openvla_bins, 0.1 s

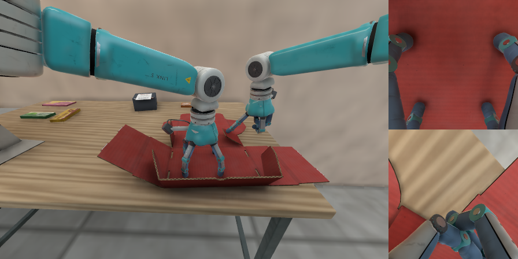R 221 9 502, 16 85 50, -6 51 -86, 0, tips 0 25 79, -12 0 94, 0 -1 108, -101 0 104. L 21 90 411, 0 88 47, -73 -32 60, 113, tips 0 63 123, 63 0 123, 0 -63 124, -63 0 123. Base. Head -2 28. Camera 1067, 0 -88 -47

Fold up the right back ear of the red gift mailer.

125 133 130 131 129 124 0 128 128 128 128 128 128 128 128 128 128 128 128 128 128 128 128 128 128 229 128 128 128 128 128 128 128 128 128 128 128 128 128 128 128 128 128
